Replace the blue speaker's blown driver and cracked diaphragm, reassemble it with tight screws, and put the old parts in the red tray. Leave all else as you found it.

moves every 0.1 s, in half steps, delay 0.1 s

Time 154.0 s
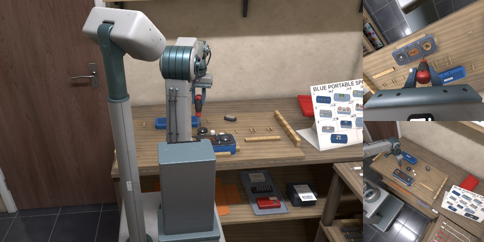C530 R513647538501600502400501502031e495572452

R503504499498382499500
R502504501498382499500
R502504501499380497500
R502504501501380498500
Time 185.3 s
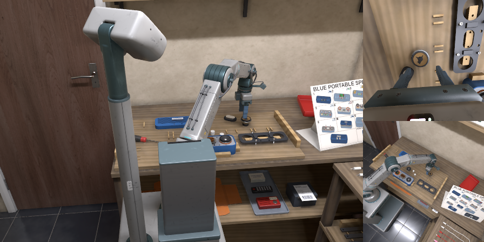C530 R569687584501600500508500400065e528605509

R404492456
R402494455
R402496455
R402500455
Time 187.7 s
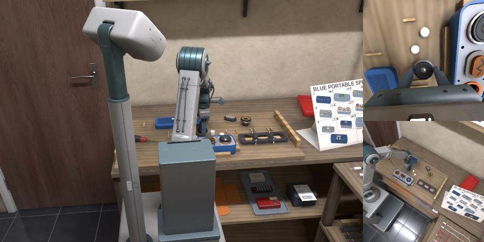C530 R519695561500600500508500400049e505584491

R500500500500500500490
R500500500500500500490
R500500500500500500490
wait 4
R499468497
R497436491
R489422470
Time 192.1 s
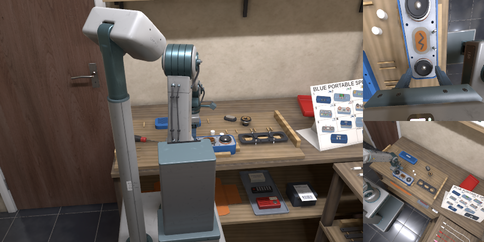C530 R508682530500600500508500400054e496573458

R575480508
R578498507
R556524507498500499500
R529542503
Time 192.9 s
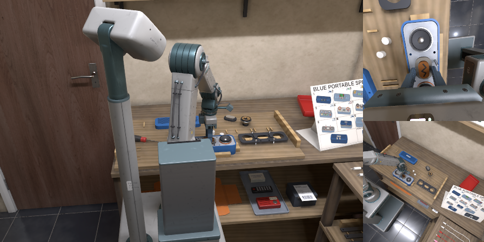C530 R524689531500600500509500400041e501575467

hold
hold
R500500500500500500460
hold
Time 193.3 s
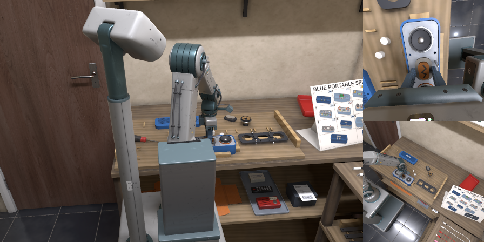C530 R524690531500600500509500400029e501575467

hold
hold
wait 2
R501474503
R503452507
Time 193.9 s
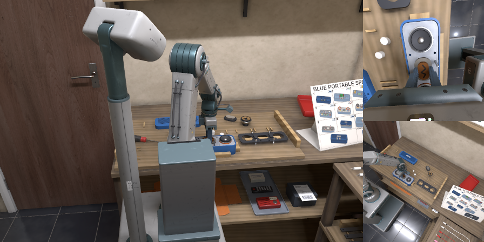C530 R524689531500600500509500400027e501575467

R510454528
R521472558
R530488584
R533498593
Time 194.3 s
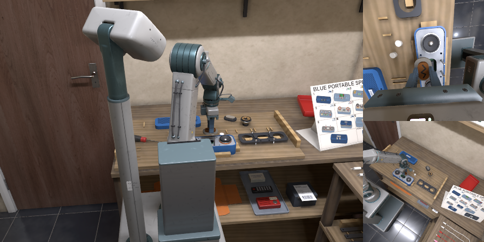C530 R527681540500600500509499400027e501575468

R534508599
R535514601
R536520600
R535524597
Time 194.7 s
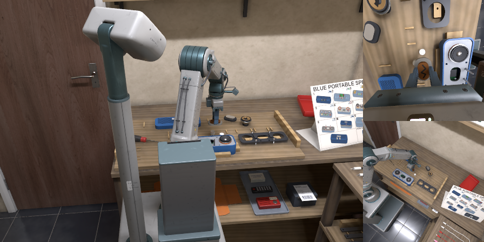C530 R535683562500600499509499400027e507582486

R533534593
R529544585
R520554562
R513556538
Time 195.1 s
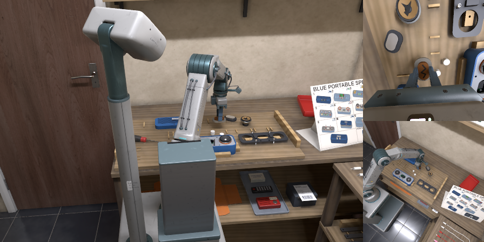C530 R542693582500600499509499400027e515597507

R506546516
R502536504
R498520499
hold
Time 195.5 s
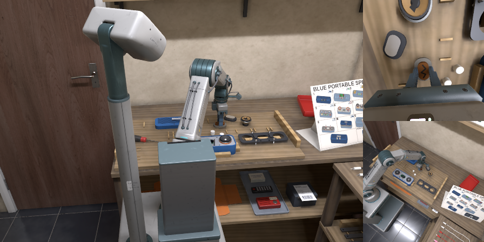C530 R543701584501600500509500400027e516601510

hold
hold
R501500498500500500514
hold
hold
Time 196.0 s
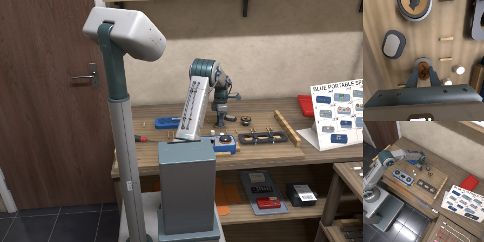C530 R543701584501600500509500400041e516601510

hold
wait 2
R501478503500502500500
R505456506500506500500e491492496
R520454524500522500500
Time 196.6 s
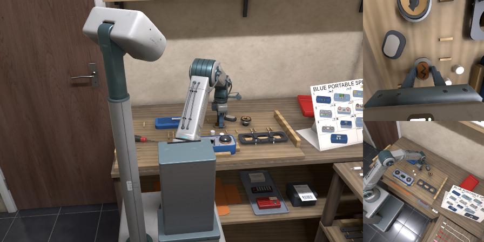C530 R543700584501600500508500400041e516600510

R537466545499540502500
R551480559499554502500
R558486564500560500500
R551490559500554500500
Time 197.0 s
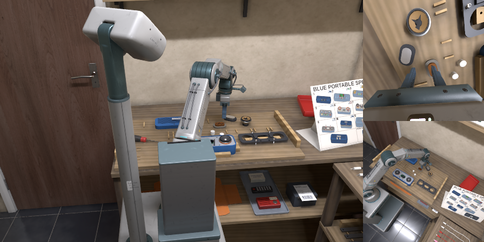C530 R550692592500600499481499402041e517606515

R540496547502542501500
R522500525502524501500
R507500507
hold
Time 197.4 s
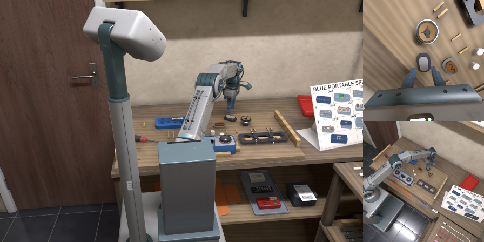C530 R559691602499600500452499413041e522620523

hold
R501526498501498498500
R503548495501496498500
R502550497
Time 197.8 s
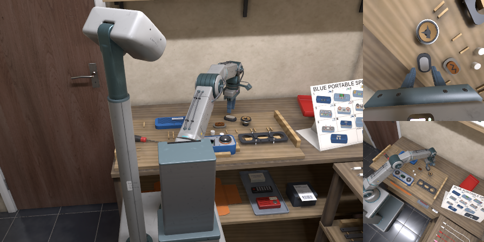C530 R559694602500600500452500412041e522620523

R501538498
R498522499
hold
hold
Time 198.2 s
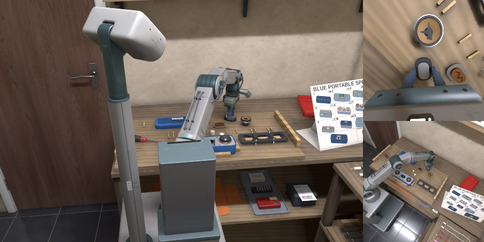C530 R559701602500600500453500412041e522621524

hold
hold
R500500500500500500460
hold
hold
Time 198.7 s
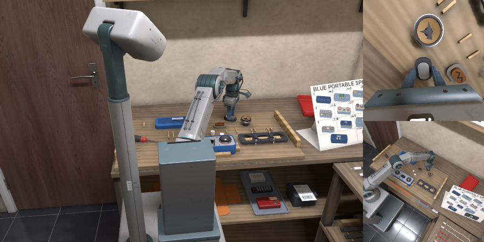C530 R559701602500600500453500412027e522621524

hold
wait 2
R500470500
R499440497
R494432484500496500500
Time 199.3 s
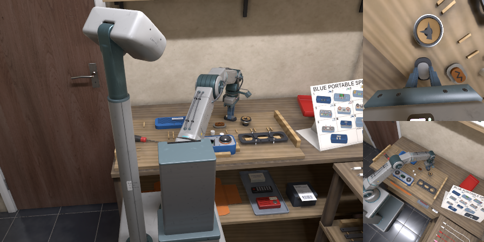C530 R559699602500600500453500412027e522620523

R484444467500492500500
R471454444500486500500
R461462422500480500500
R455472411498476499500
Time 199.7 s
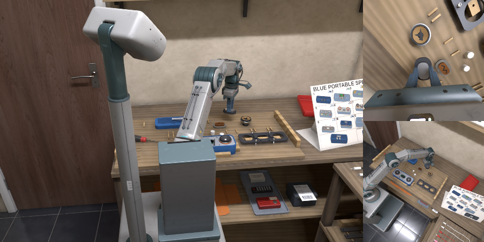C530 R555685593500600501460501408027e517603512

R454480408497476501500
R454486408499476502500
R455490406500476500500
R454492408498476499500
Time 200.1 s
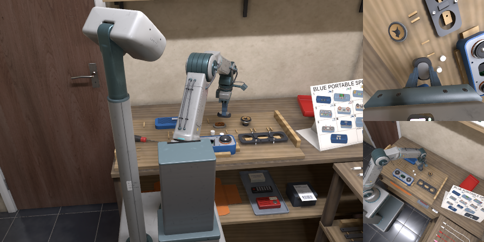C530 R545681572500600501478501403027e511587495

R454492408498476499500
R454494408499476502500
R454496405499476502500
R455498406498476499500
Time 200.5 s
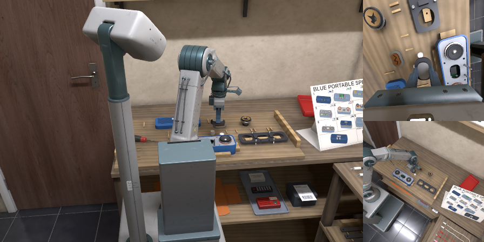C530 R535680552500600501496501400027e505578477

R456500409498478499500
R461500422499486502500
R470500438
R482500466
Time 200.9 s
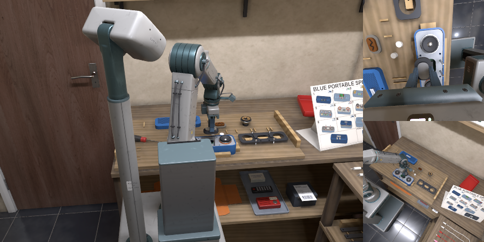C530 R526680534500600501509501400027e499573462

hold
hold
R502500501
R501502498
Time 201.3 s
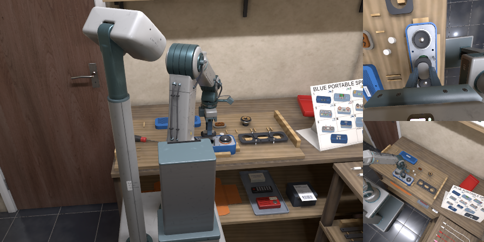C530 R524680531500600500509500400027e499573461

R503512499
R503524499500502500500
R502526501
R500522500
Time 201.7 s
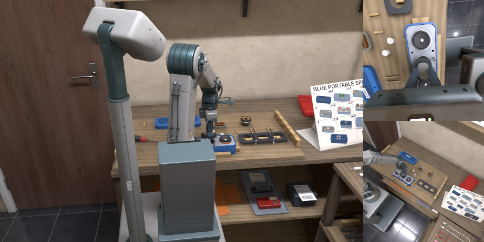C530 R524683531500600500508500400027e500574464

R500520500501500498500
R500520500
R500520500
R500518500
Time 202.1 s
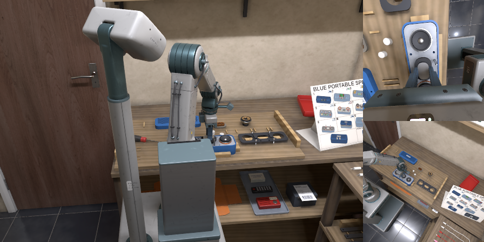C530 R524688531501600500508500400027e500574466

hold
hold
R500502500500500500514
hold
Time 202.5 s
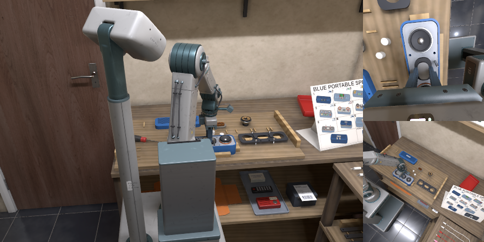C530 R524689531500600500508500400027e501574467

hold
R500500500
hold
hold
R500472500
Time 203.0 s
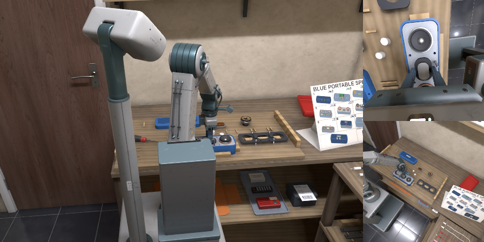C530 R524690531500600500508500400041e501575467

R503448502
R517448504
R536466510500500500508
R564482520
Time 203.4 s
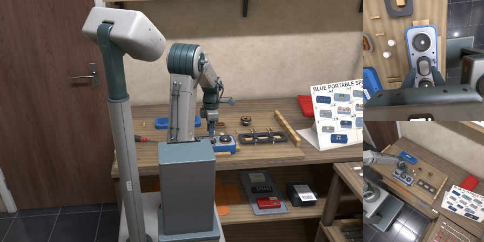C530 R527681532500600501508501400041e499574463

R587492526500500500517
R599502529
R601506530500500500516
R599508529
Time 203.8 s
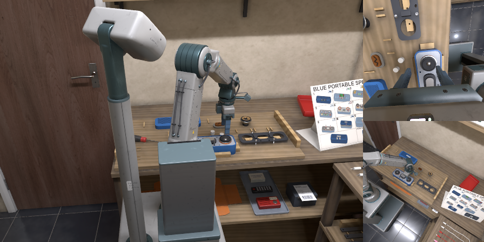C530 R548680538500600500508500400081e508577473

R598510531500500500513
R598512531
R599514529
R597514528e551540550
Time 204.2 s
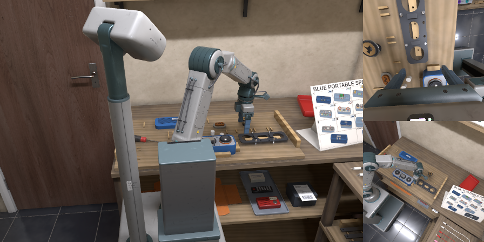C530 R567682544500600500508500400094e516582481

R594514528
R581514527
R565512518
R535506509
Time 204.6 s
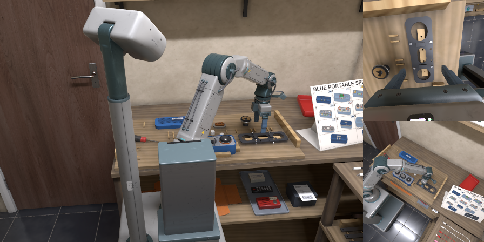C530 R588685550500600500508500400094e530593492

R509502504
hold
R500500500
R500504500
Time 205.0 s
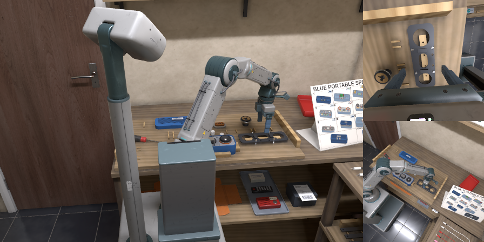C530 R589686550500600500508500400094e531593493

R500528500
R500552500
R500556500
R500546500
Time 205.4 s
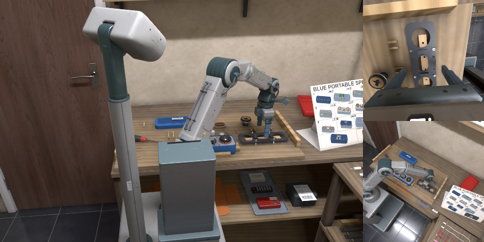C530 R589693550500600500508500400094e532595494

R500536500
R500530500
R500518500
R500506500
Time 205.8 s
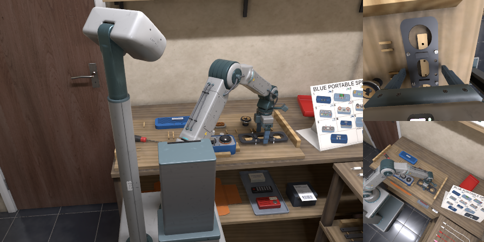C530 R589701550500600500508500400094e534598497

hold
hold
R500500500500500500460
R500500500500500500460
R500500500500500500460
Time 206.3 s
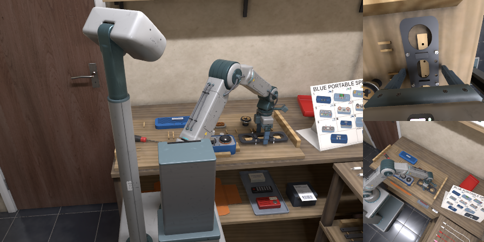C530 R589701550500600500508500400078e534598497

R500500500500500500490
R500500500500500500490
R500500500500500500490
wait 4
R497466501
R489434498
R465418495
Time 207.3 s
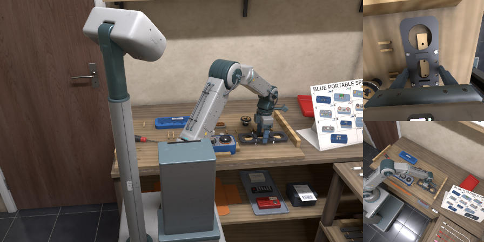C530 R589699550500600500508500400078e533597496

R441424494
R420436493
R406452492
R399466491
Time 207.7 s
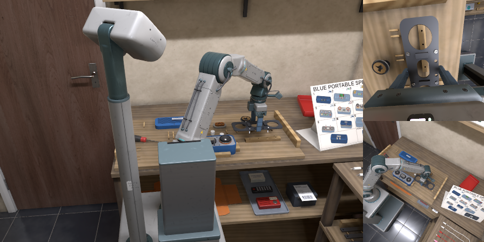C530 R575681549501600500508500400078e520585486

R395476491
R395482491
R393488490
R393494490
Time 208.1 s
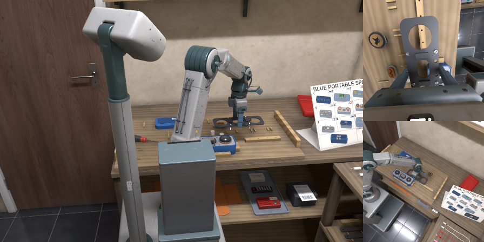C530 R555677547501600500508500400078e511580480

R395498491
R410500494498500499500
R429500495
R461500497
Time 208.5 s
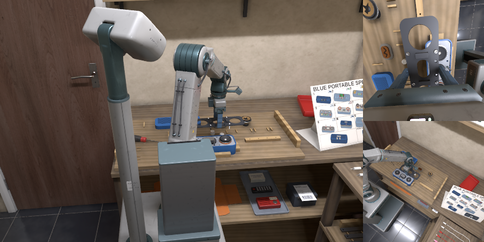C530 R533676546501600500508500400078e503576473

hold
R500500500
hold
R498500496
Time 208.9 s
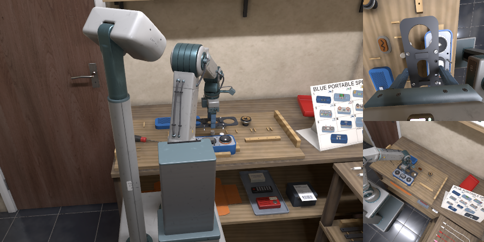C530 R528676545501600500508500400078e502576471

R493502475
R484506453502500501500
R480512440
R481518446
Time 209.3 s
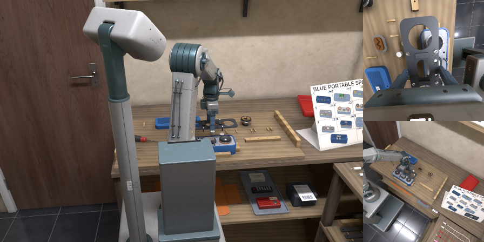C530 R526677540500600500508500400078e500575467

R487524462
R493524478
R497524491
R499524497
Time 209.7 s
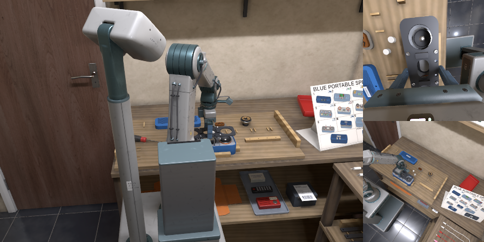C530 R523682531500600501508501400078e499573462

R500524500
R500520500
R500512500
hold
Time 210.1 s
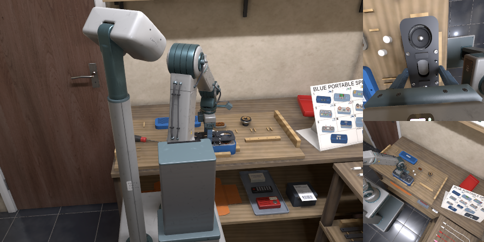C530 R523686531500600500508500400078e499574464

hold
hold
R498500499
R498502499
R498504499
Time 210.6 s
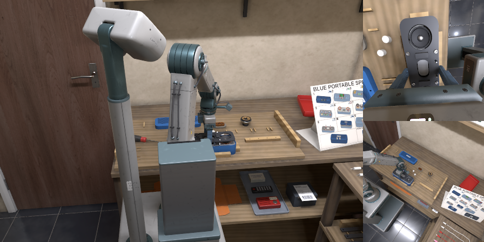C530 R523687531500600500508500400078e499574465

R500506500
R500508500
R500508500
R502504501
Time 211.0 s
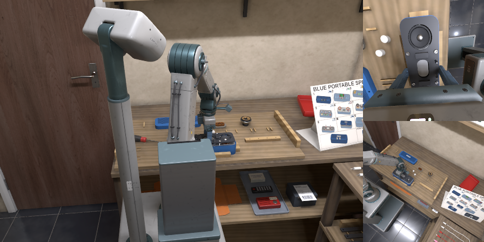C530 R523689531500600500508500400078e500574466

hold
R502500501
R500502500
hold
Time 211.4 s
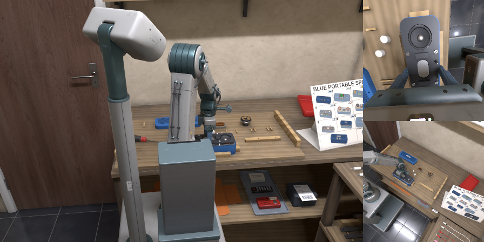C530 R523689531500600500508500400078e500574466

hold
hold
R500506500
R500510500
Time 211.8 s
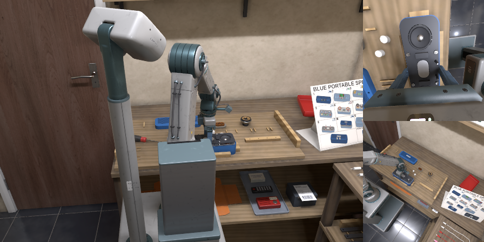C530 R523690531500600500508500400078e500575467

hold
hold
hold
R500504500500500500516
